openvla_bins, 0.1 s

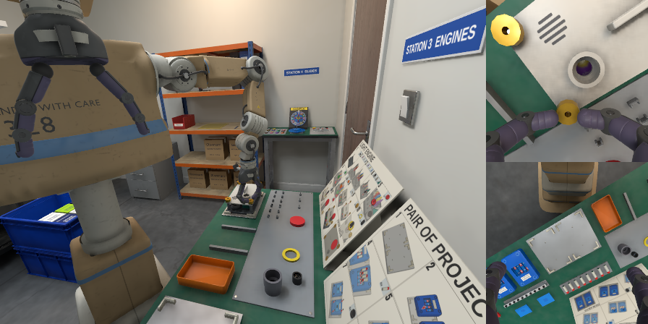R -223 -40 325, 6 94 34, 75 -27 60, 126, tips 0 -74 146, 0 74 147. L 29 154 863, 6 94 35, 73 -28 62, 17, tips 0 18 130, 0 -16 131. Base. Camera 1287, -7 -94 -34

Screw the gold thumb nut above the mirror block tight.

128 128 128 128 128 128 255 128 128 128 128 128 128 128 128 128 130 150 136 5 128 128 128 128 128 128 128 128 128
